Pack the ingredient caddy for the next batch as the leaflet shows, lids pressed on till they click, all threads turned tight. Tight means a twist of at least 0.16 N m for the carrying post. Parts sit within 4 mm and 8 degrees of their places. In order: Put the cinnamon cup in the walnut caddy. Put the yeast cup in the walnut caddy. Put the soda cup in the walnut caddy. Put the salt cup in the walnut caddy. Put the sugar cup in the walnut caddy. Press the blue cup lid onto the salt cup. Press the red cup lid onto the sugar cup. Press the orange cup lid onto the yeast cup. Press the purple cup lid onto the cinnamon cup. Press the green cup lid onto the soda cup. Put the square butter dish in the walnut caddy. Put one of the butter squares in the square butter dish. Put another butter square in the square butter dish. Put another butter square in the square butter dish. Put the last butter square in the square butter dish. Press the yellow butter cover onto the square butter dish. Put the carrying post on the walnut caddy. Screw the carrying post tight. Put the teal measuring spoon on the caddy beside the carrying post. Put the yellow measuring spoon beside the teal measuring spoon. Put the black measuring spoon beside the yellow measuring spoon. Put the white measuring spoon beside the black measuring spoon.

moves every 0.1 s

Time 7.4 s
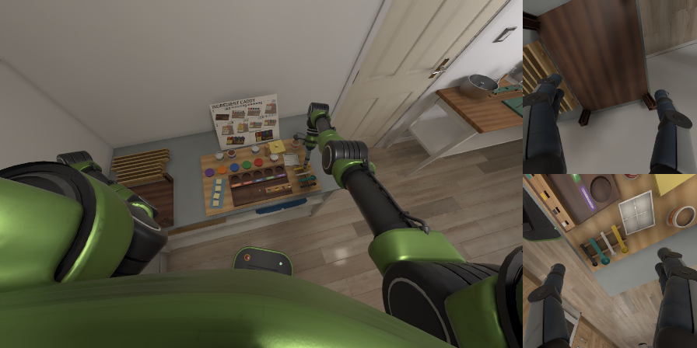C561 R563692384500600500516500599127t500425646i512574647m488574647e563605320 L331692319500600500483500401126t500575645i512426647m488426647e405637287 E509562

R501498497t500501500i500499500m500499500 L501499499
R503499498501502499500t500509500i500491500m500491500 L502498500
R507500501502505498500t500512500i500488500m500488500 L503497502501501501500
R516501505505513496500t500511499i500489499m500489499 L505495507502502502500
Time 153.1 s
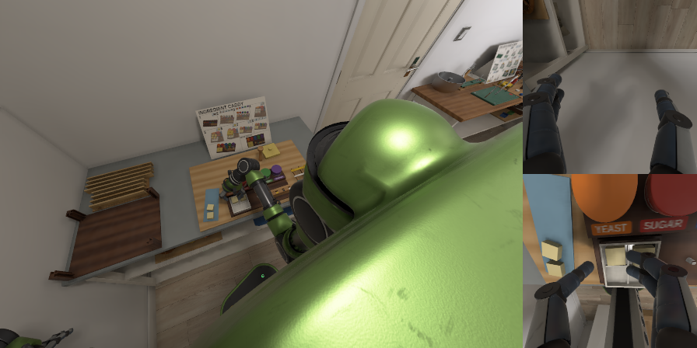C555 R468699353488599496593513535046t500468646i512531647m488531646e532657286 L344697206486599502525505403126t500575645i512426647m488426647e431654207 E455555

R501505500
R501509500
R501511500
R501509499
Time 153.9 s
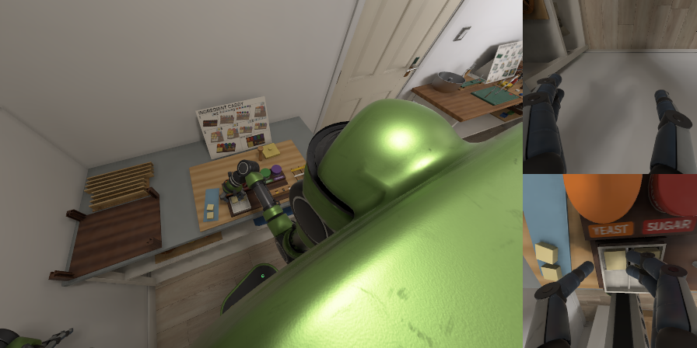C555 R467703353489599496593512535045t500468646i512530647m488530646e532657286 L344697206486599502525505403126t500575645i512426647m488426647e431654207 E455555

R499500499
hold
R500498500
R501496500
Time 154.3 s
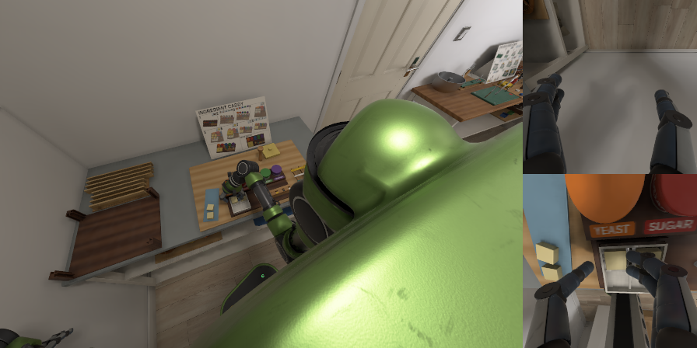C555 R467703353488599496593512535046t500468646i512531647m488531646e532657286 L344697206486599502525505403126t500575645i512426647m488426647e431654207 E455555

R502490500
R502486500
R501488500
R501492500
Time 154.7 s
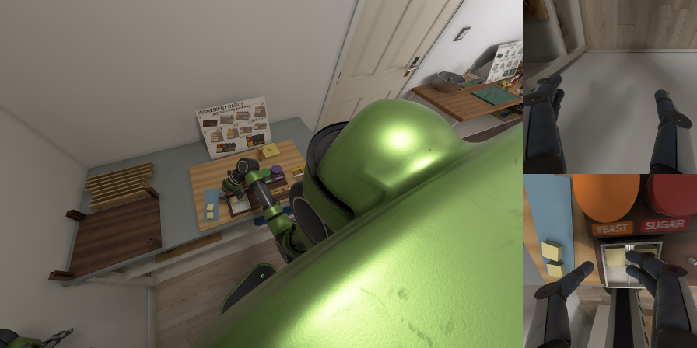C555 R467699353488599496593512535046t500468646i512531647m488531646e532657286 L344697206486599502525505403126t500575645i512426647m488426647e431654207 E455555

hold
hold
hold
R497496498500502499500t500501500
R491494497501505499500t500504499i500497499m500498500
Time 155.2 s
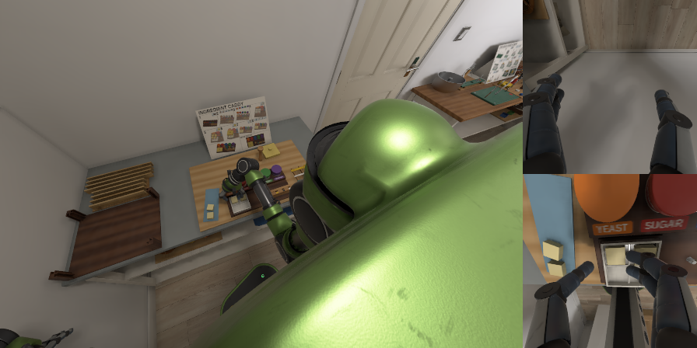C555 R467699353489599496593512535046t500468646i512531647m488531646e532657286 L344697206486599502525505403126t500575645i512426647m488426647e431654207 E455555

R478494493501510497500t500501500i500498500
R465497489501516496500t500503500i500497500m500498500
R450501485501521494500t500499500i500500501
R442505483501524494500
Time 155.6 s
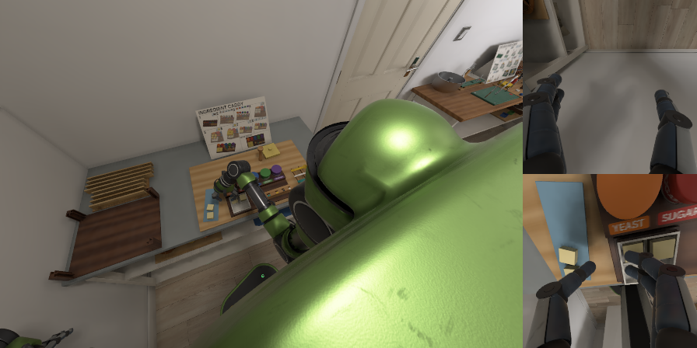C555 R457698350493600498598507521041t500471645i512528647m488529646e530657287 L344697206486599502525505403126t500575645i512426647m488426647e431654207 E455555

R442506483502524494500t500499500i500501500
R449507484501521495500
R463508488501515497500m500501500
R478509493500510499500
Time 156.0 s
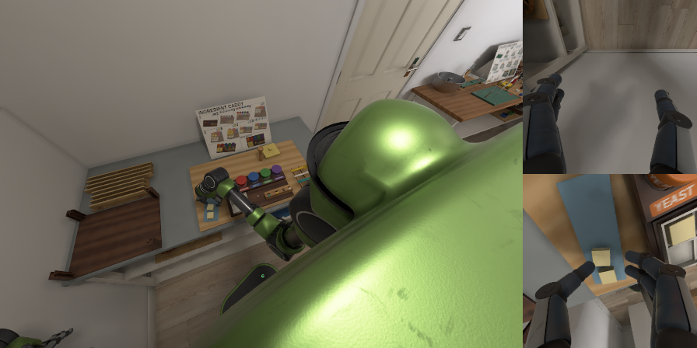C555 R441700345500600500600500497042t500470645i512529647m488529646e524656290 L344697206486599502525505403126t500575645i512426647m488426647e432654207 E455555

R491507497
hold
hold
R501500499501500500500
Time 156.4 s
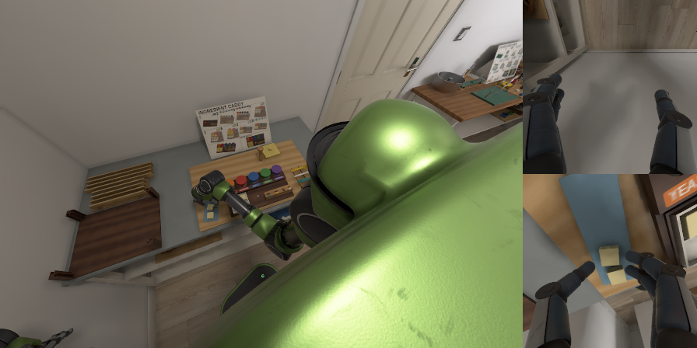C555 R438702344500600500600500492043t500470645i512529647m488529646e523656290 L344697206486599502525505403126t500575645i512426647m488426647e431654207 E455555

hold
hold
R501499500500500500500
R501503500
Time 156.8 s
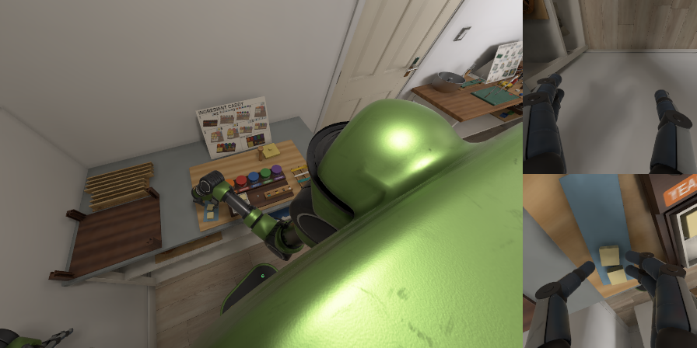C555 R438702344500600500600500492043t500470645i512529647m488529646e523656290 L344697206486599502525505403126t500575645i512426647m488426647e431654207 E455555

R501509500
R501515500
R501518500
R501515500
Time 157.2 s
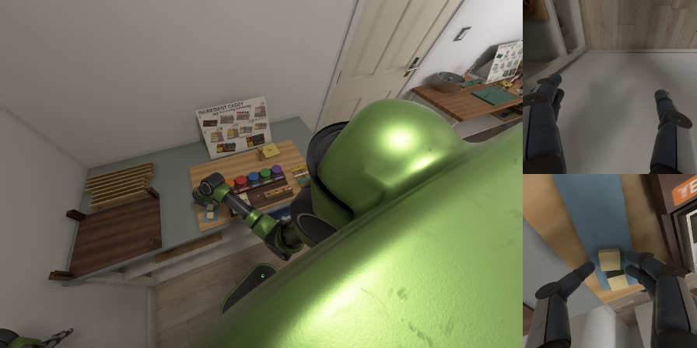C555 R438707344500600500600500493043t500470645i512529647m488529646e523656290 L344697206486599502525505403126t500575645i512426647m488426647e431654207 E455555

R501510500
hold
hold
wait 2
Rt500505500i500495500m500496500
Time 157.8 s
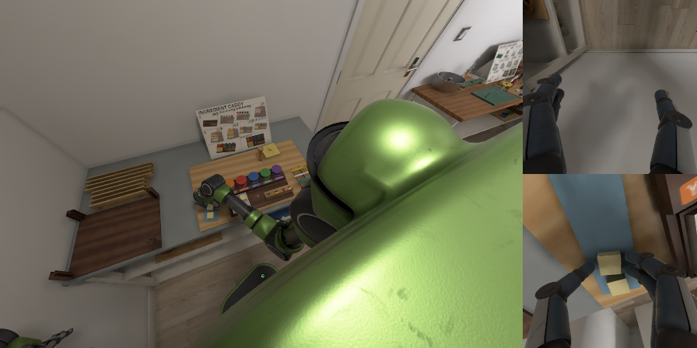C555 R438709344500600500600500492043t500470645i512529647m488529646e523656289 L344697206486599502525505403126t500575645i512426647m488426647e431654207 E455555

hold
Rt500505500i500495500m500496500
Rt500505500i500495500m500496500
Rt500505500i500495500m500496500
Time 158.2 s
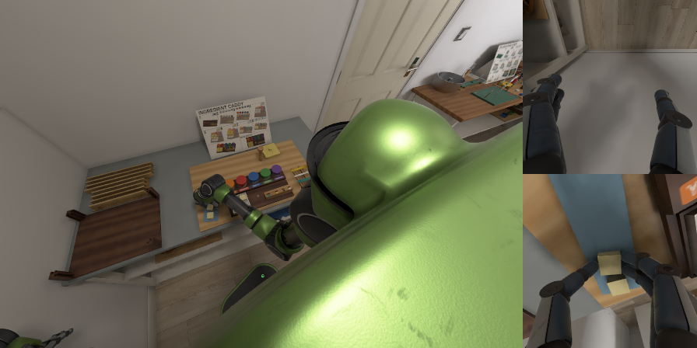C555 R438709344500600500600500492032t500476645i512524647m488525646e523656289 L344697206486599502525505403126t500575645i512426647m488426647e431654207 E455555

Rt500505500i500495500m500496500
Rt500501500i500499500m500499500
Rt500503499i500497499m500498500
R502496499500499500500
R503489499t500505499i500496499m500497500
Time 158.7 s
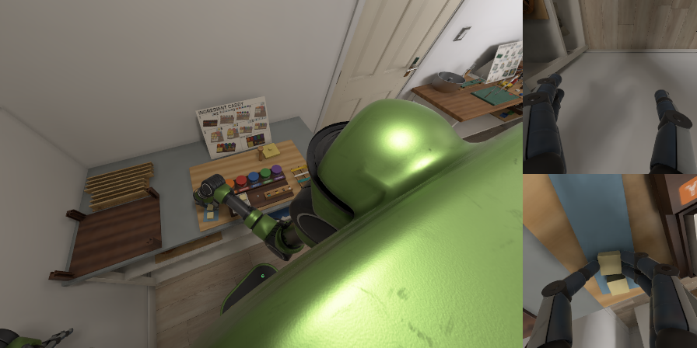C555 R438708344500600500600500493029t500477646i512523647m488524647e523656289 L344697206486599502525505403126t500575645i512426647m488426647e431654207 E455555

R514483500500496500500t500504499m500497499
R531480501500491500500
R550480502500487500500
R564481503500484500500
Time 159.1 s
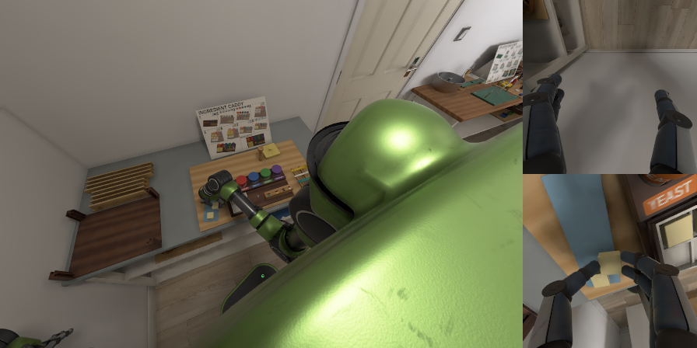C555 R448702345500600501600500502029t500478646i512523647m488523647e528657287 L344697206486599502525505403126t500575645i512426647m488426647e432654207 E455555

R571482503500482500500
R573483503500481500500
R572486503499481499500
R570491503499482499500
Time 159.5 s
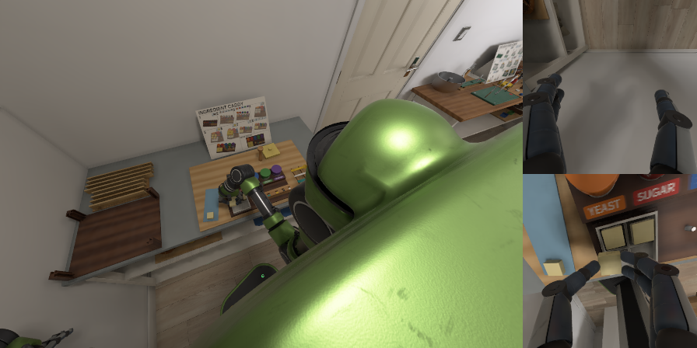C555 R471697346499600500597500523029t500478646i512523647m488523647e535658280 L344697206486599502525506403126t500575645i512426647m488426647e431654207 E455555

R558499502499485499500
R541508501500488499500
R523512501
R510510501500496499500
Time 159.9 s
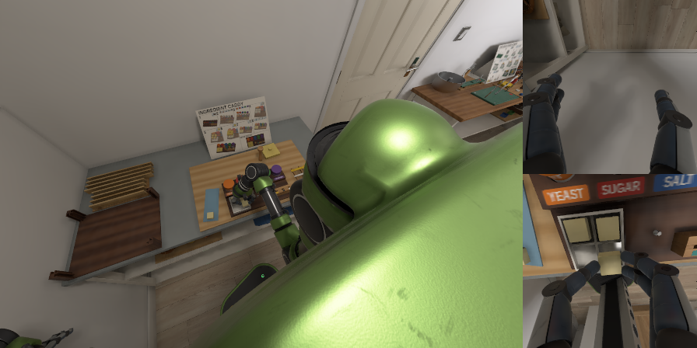C555 R483699346500600500594500535029t500478646i512523647m488523647e537657276 L344697206486599502525505403126t500575645i512426647m488426647e431654207 E455555

R504505500
hold
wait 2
R501503499501501500500
R500507499502502501500
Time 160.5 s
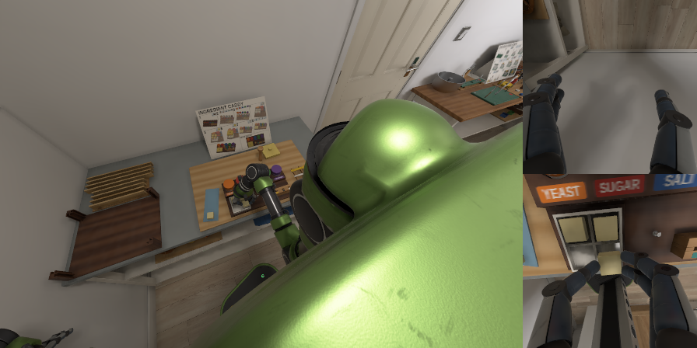C555 R484700346500600500593500536029t500478646i512523647m488523647e537657276 L344697206486599502525505403126t500575645i512426647m488426647e431654207 E455555

R500511499
R500512499
hold
hold
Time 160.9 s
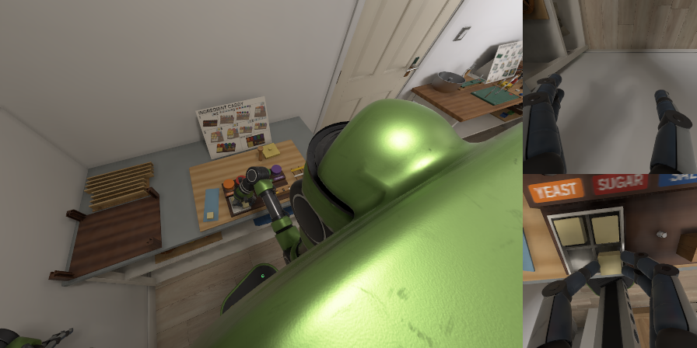C555 R483703346500600502594500534029t500478646i512523647m488523647e538657274 L344697206486599502525505403126t500575645i512426647m488426647e431654207 E455555

hold
R501501500
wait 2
Rt500502500i500498500m500499500
R500502500t500501500i500500501m500500501
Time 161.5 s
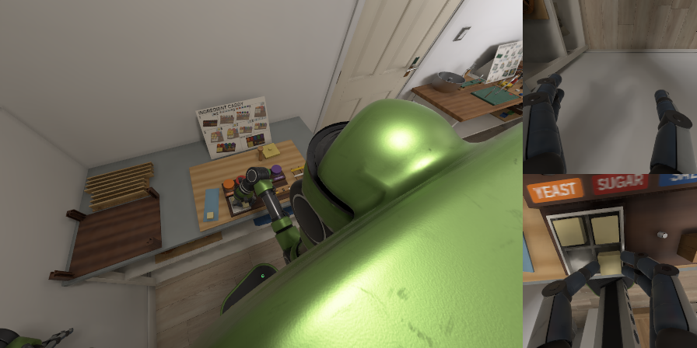C555 R483704346500600502594500534029t500477646i512523647m488523646e538657274 L344697207486599502525505403126t500575645i512426647m488426647e431654207 E455555

R500500500t500499500i500502500m500502500
R501498500t500497500i500503500m500503500
R501492500t500496500i500505500m500505500
R498487499500501501500t500492500i500509500m500509500
